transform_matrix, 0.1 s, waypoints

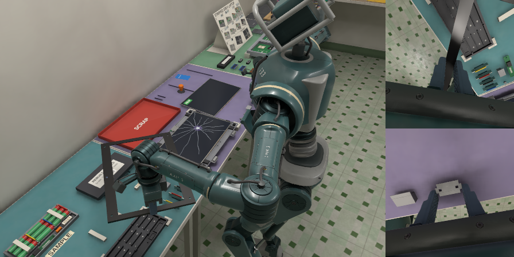R 235 -456 19, -1 -1 -100, -8 -100 1, 43. L 304 511 180, 0 0 -100, 64 -77 0, 16. Base. Camera -59 1031 937, 33 -73 -60, -92 -40 -1
right matrix: 0.997 -0.077 -0.008 0.235 -0.077 -0.997 -0.012 -0.456 -0.007 0.013 -1.000 0.019; gripper: 0.043
left matrix: 0.771 0.637 0.001 0.304 0.637 -0.771 0.001 0.511 0.001 -0.001 -1.000 0.180; gripper: 0.016
base: 0.000 0.000 0.000

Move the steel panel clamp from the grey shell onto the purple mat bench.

right matrix: 0.997 -0.079 0.001 0.235 -0.079 -0.997 0.001 -0.456 0.001 -0.001 -1.000 0.015; gripper: 0.033
left matrix: 0.774 0.633 0.001 0.304 0.633 -0.774 0.002 0.511 0.002 -0.001 -1.000 0.181; gripper: 0.000
